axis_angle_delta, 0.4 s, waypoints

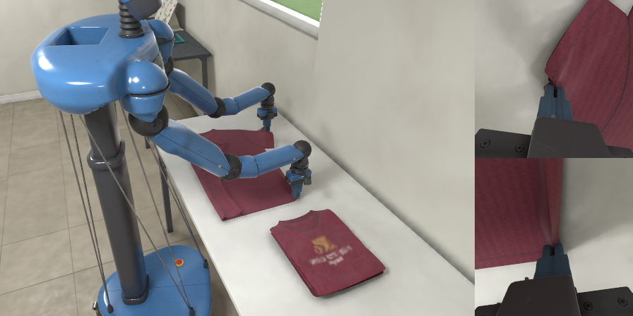R 617 -4 26, 0 0 -100, 95 32 1, 4. L 578 519 46, 4 1 -100, -95 -32 -4, 3. Base. Camera 228 -1208 1050, 9 82 -56, 99 -10 2

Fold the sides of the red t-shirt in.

right position: -0.6 -0.2 1.7; rotation: -0.49 0.87 0.02 0.2; gripper: 0.2
left position: -1.9 -0.7 4.4; rotation: 0.34 -0.94 0.00 3.9; gripper: 0.1
base: 0.0 0.0 0.0
